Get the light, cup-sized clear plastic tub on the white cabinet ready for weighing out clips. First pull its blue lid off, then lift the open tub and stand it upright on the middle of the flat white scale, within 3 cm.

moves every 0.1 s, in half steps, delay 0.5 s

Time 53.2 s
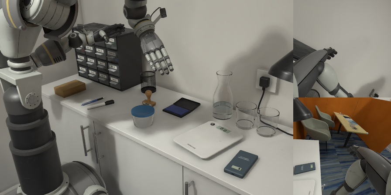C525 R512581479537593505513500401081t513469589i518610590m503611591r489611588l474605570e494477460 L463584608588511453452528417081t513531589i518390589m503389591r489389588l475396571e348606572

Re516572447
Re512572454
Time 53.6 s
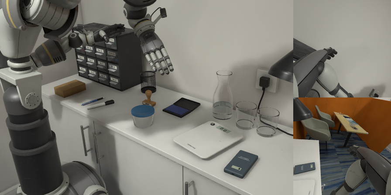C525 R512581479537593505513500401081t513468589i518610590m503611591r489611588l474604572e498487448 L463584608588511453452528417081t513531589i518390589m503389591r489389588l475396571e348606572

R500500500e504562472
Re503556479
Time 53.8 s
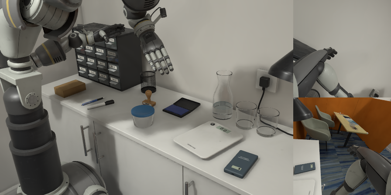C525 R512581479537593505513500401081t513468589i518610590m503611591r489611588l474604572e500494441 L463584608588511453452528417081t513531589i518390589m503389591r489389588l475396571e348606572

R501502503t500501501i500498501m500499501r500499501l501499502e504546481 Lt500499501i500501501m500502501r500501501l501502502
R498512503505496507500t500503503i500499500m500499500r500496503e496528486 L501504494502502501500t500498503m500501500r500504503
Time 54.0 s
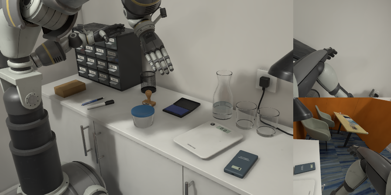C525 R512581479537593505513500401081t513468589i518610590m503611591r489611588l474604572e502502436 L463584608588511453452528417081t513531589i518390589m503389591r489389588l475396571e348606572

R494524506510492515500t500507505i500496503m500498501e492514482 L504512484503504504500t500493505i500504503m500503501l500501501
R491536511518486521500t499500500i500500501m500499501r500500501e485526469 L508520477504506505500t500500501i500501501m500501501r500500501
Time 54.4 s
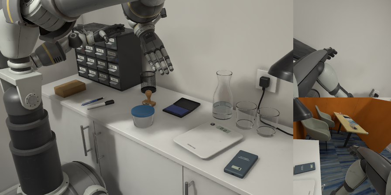C525 R512581479537593505513500401081t513468589i518610590m503611591r489611588l474604571e503515430 L463584608588511453452528417081t513531589i518390589m503389591r489389588l475396571e348606572

R483566522536470534500t500499499i500498501m500499501 L514532459509510509500t500501499i500501501m500500501
R482568524540468531500t500501500i500499501 L515534458510512510500t500499501i500501501m500501501
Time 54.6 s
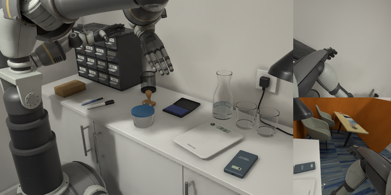C525 R512583480534594507514503401081t513470591i518609590m503610591r489608589l475603573e502519427 L464585607587512452451528417081t513529591i518391590m503390591r489392590l476399575e348606572

R484568525543466526500t500509504i500495503m500497501 L515534458510512510500t500505497i500498499
R483566527545464518500t500499499i500501500m500500501e427592450 L514536459510512510500m500501501
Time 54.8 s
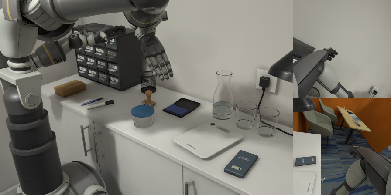C525 R510587481525596516519511403081t513472592i518608592m503609592r489608590l475602573e500524423 L465587605586514451449529419081t513528592i518392592m503391592r489392590l476399575e348606572

R483566527548462513500t500505503i500497501m500498501e425576458 L514536459512514511500
R483564527549462507500t500493496i500504498m500501500 L515534460512514511500
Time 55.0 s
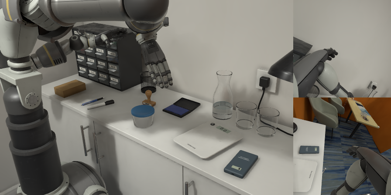C525 R509592483515596525525521406081t513474594i518606593m503608593r489607591l475602573e498528420 L466590602584518449446530421081t512526594i518394593m503392593r489393591l475399575e348606572

R485562526548464500500 L515536460512514511500
R485562526548466492500t500494497 L516536459511514513500
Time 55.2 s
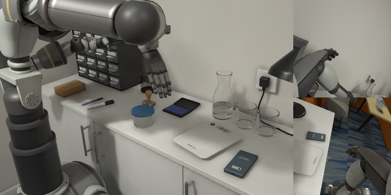C525 R506600486500592540532538413081t513474593i518605593m503607593r489607591l475602573e492538413 L467594597581523446441530425081t512525594i518394593m503392593r489393591l475399575e348607571

R484562528549466486500 L515536460511514513500
R484558528548470479500 L514536459512514511500
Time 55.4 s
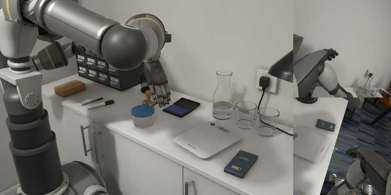C525 R504608491484581557541558429081t513478595i518603595m503606594r489607591l475602573e481552405 L469599592577529443436531430081t512527593i518394593m503393594r489393591l475399575e349607572

R483556527546474471500 L514536459514514512500
R483554527543478464500 L515536460513516514500
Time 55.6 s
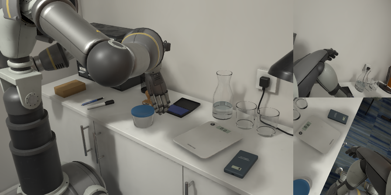C525 R501615494473569567548570447081t513476595i518604594m503606594r489607591l475602573e474558402 L470602587572535440431531435081t512528593i518394593m503393594r489393591l475399575e351607572

R482554529540480461500 L517536461513516514500
R482552529537486454500 L518538460515516515500
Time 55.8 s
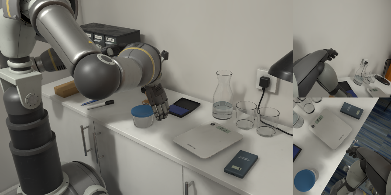C525 R500621497467557575556576467081t513473593i518606593m503606594r489607591l475602573e467563401 L472607583567541438426530440081t512528593i518394593m503393594r489393591l475399575e352607572

R483548527533492450500 L515538460515518513500
R481544526528498447500 L514538462516518516500
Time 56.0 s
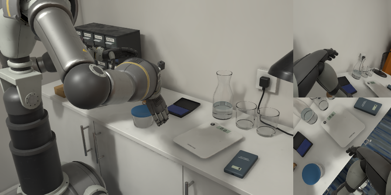C525 R498627500463547580565575487081t513472593i518606593m503606594r489607591l475602573e462567401 L473611578562546437422530445081t512528593i518394593m503393594r489393591l475399574e354607573

R480540528522504444500 L516538463516518516500
R477534528515508444500 L515536465516518516500
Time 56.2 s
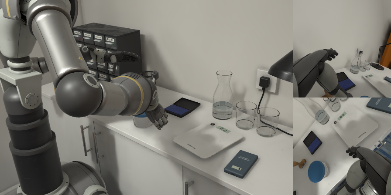C525 R496631502462541583573569500081t513472593i518606593m503606594r489607591l475602573e461569401 L474614575557551436418529450081t512528593i518394593m503393594r489393591l475399574e355607573

R478528527510510449500 L512532470515518515500
R483522522506512457500 L511526476512514511500
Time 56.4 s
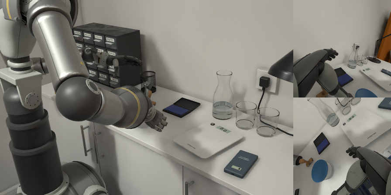C525 R494638506464534587585551515081t513472593i518606593m503606594r489607591l475602573e460574404 L476619570549559436413526458081t512528593i518394593m503393594r489393591l475399574e359606574

R487518520501512466500 L509522480510512510500
R489512515499510474500 L506516485508510507500
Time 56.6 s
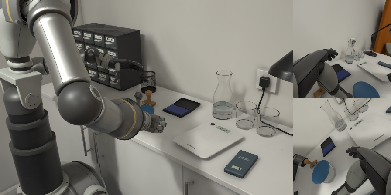C525 R492641509468532589591536519081t513472593i518606593m503606594r489607591l475602573e459577405 L477622567543564436410524464081t512528593i518394593m503393594r489393591l475399574e361606574

R492508509498508483500 L503510490504506505500
R497504505500504491500 L503506495503502504500
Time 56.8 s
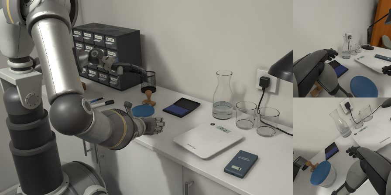C525 R490645512478532592597515518081t513472593i518606593m503606594r489607591l475602573e451585408 L479627563534570437406520471081t512528593i518394593m503393594r489393591l475399574e364606575

hold
R500500500
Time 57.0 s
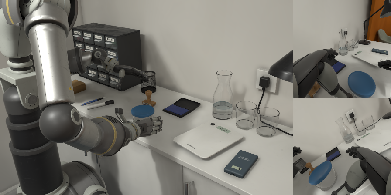C525 R489648514487533594599498514081t513472593i518606593m503606594r489607591l475602573e443591412 L480630560528574439404517477081t512528593i518394593m503393594r489393591l475399574e367605576

hold
R500502500 L500500500
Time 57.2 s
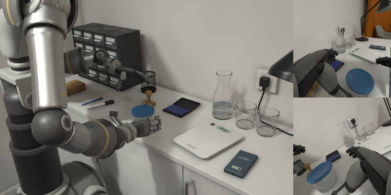C525 R488649516494534594599488511081t513472593i518606593m503606594r489607591l475602573e438595416 L480632559523577440403515482081t512528593i518394593m503393594r489393591l475399574e370605576

R504510514 L507512492
R507522532 L514528483
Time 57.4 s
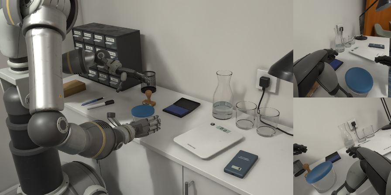C525 R487650517497534594598484509081t513472593i518606593m503606594r489607591l475602573e435596417 L480632558521578441402514483081t512528593i518394593m503393594r489393591l475399574e370605576

R509530546 L521542475
R508532555 L521548471
R507530561 L520550468
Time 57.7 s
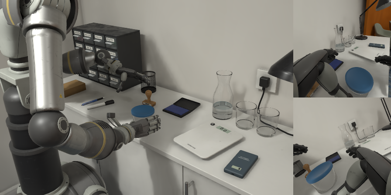C525 R487650517497534594598484509081t513472593i518606593m503606594r489607591l475602573e436596417 L481632558521578441402514483081t512528593i518394593m503393594r489393591l475399574e371605576

R504526562t500501501i500498502m500499501r500499501l500499501 L519550467t500499501i500502501m500502501r500501501l501502502
R502520558t500505503i500494504m500496504r500496504l501497504 L516546468t500496503i500502502r500504503
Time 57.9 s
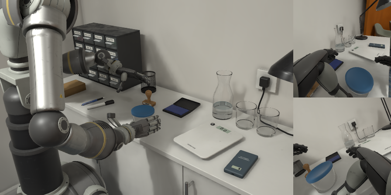C525 R487650518497534594598484509081t513472593i518606593m503606594r489607591l475602573e436597418 L481633557522578441402514483081t512528593i518394593m503393594r489393591l475399574e371605575

R499514550t500505503i500494504r500496504 L513538473t500492505i500504503m500503501
R499508538i500495503m500495503r500495504l501496504 L509528480t501500500i500501501m500501501r500501501
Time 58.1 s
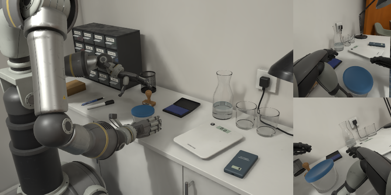C525 R489654524497534594598484509081t513472593i518606593m503606594r489607591l475602573e438602426 L484639554521578441402514483081t512528593i518394593m503393594r489393591l475399574e374606572

R499504527m500496502r500496502 L504522484t500499501i500502501r500501501
R500502521t500501501l500499501 L502516488t500489505i500508504m500503502
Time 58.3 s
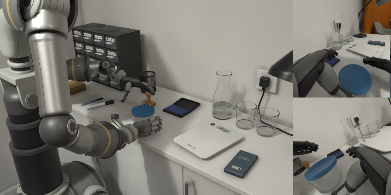C525 R489657531497534594598484509081t513472593i518606593m503606594r489607591l475602573e438606432 L486644551521578441402514483081t512528593i518394593m503393594r489393591l475399575e377607569

R498502515t500502502 L503512490t500501499i500501501m500501501
R500502509t500504502i500497502m500498501 Lt500498500i500501500m500501500r500502501l500501500
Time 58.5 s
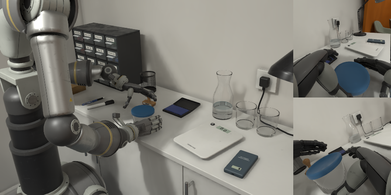C525 R489659535497534594598484509081t513474594i518604595m503605595r489606592l475601574e438607435 L487648548521578441402514483081t512526594i518395594m503395595r489395592l476401577e378608567

Rr500495504l500495504 Lt500505497i500497498m500500501r500500499l500499499
Rt500498499i501500500m500501500r500501500l500500499 Li500498499r500499500
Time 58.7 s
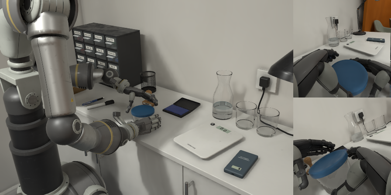C525 R489660540497534594598484509081t513477596i517600597m503602598r490603595l476598578e438609438 L488651546522578441402514483081t513523596i518397595m503396595r489396594l476402577e380608565

Rt500499500i500501500m500500501r500499500l500499501 Lt500501500i500499500r500501501l500502501
Rt500503502m500496503r500497501l500498502 Lt500501500i500504503m500504503r500505504l500506505
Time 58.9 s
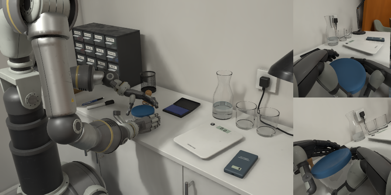C525 R489660542497534594598484509081t513478596i517599598m503600599r490600596l477597579e438609440 L489653544521578441402514483081t513521597i517399597m503396596r490397594l476402577e380608564

Rm500495503r500495503l500495504 Li500508505m500507504r500509505l500508506
Rt500504502m500494503l500496503 Lt500500499i500510506m500510505r500510506l499507505
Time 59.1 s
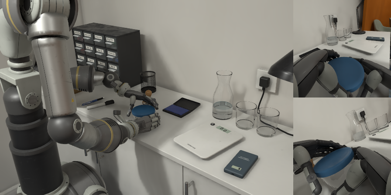C525 R489661543497534594598484509081t513481598i517599598m503599599r490600596l476597579e438610441 L489654544521578441402514483081t513522596i518400597m503397597r490398595l477403579e381608564

Rm500495503r500496503l500496503 Li500510506m500511505r500511504l500506504
Rt500502501m500495502r500495502l500495503 Lt500499500i500499499m500511504r500511503l500504503
